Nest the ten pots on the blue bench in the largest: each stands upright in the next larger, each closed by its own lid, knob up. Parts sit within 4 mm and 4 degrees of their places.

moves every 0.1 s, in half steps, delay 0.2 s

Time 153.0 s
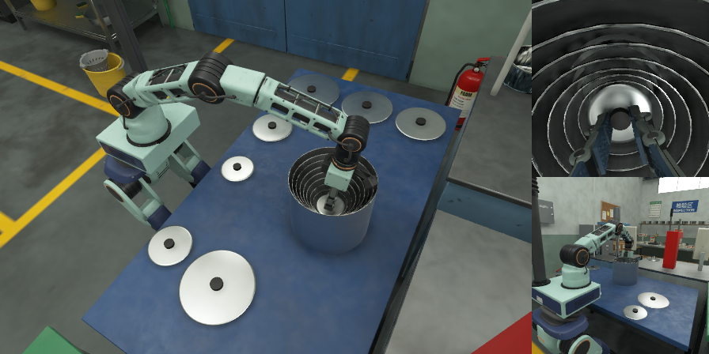C550 R527719400487599506459500409024e457624424

hold
R500502500498500501514
hold
R500502500500500500500
hold
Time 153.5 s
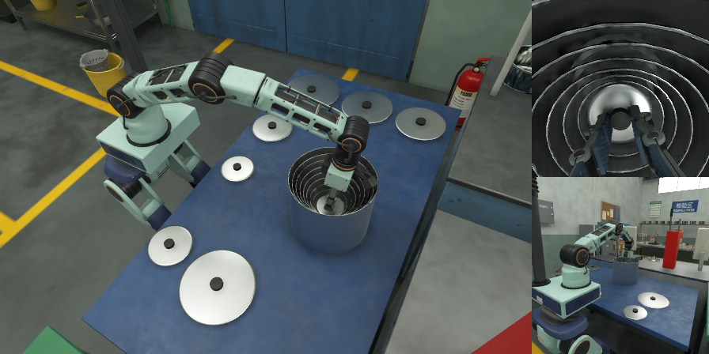C550 R527719400487599505459499409030e458624424

hold
hold
R500474500
R500446500
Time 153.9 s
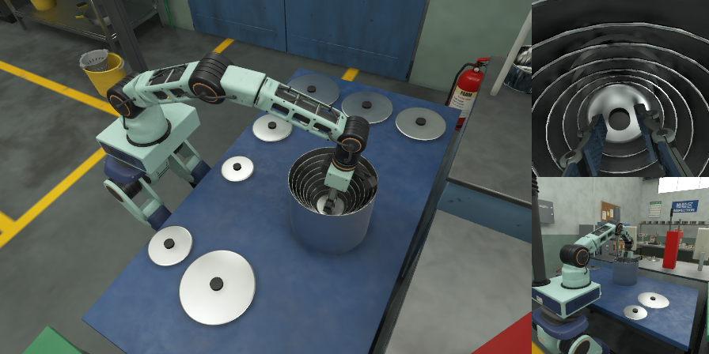C550 R527719400487599506459500409039e458624424

R500416500
R500400500
R500390500
R500394504500498500508
